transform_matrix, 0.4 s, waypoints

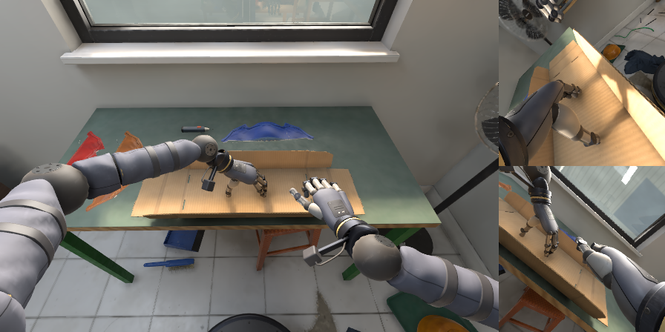R 423 -164 893, 41 9 -91, 89 19 42, 0, tips 65 95 80, 23 81 105, 5 85 111, -13 78 105, -32 69 91. L 531 10 798, 0 -2 -100, 1 100 -2, 96, tips 19 8 123, 21 -106 124, 4 -102 127, -13 -107 122, -28 -104 102. Base. Head 0 50. Camera 127 -1 1420, 64 0 -77, 0 -100 0
right matrix: -0.208 0.890 0.406 0.423 0.978 0.188 0.089 -0.164 0.003 0.416 -0.909 0.893; gripper: 0.000; thumb: 0.065 0.095 0.080; index: 0.023 0.081 0.105; middle: 0.005 0.085 0.111; ring: -0.013 0.078 0.105; little: -0.032 0.069 0.091
left matrix: -1.000 0.007 0.004 0.531 0.007 1.000 -0.019 0.010 -0.004 -0.019 -1.000 0.798; gripper: 0.096; thumb: 0.019 0.008 0.123; index: 0.021 -0.106 0.124; middle: 0.004 -0.102 0.127; ring: -0.013 -0.107 0.122; little: -0.028 -0.104 0.102
base: 0.000 0.000 0.000
head: -0.002 0.874

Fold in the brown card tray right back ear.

right matrix: -0.352 0.827 0.438 0.486 0.936 0.311 0.164 -0.194 -0.001 0.468 -0.884 0.929; index: 0.024 0.080 0.105; middle: 0.005 0.084 0.111; ring: -0.013 0.078 0.106
left matrix: -1.000 -0.031 -0.001 0.493 -0.031 1.000 0.001 0.012 0.000 0.001 -1.000 0.802; thumb: 0.016 0.011 0.123; middle: 0.004 -0.104 0.126
base: 0.000 0.000 0.001
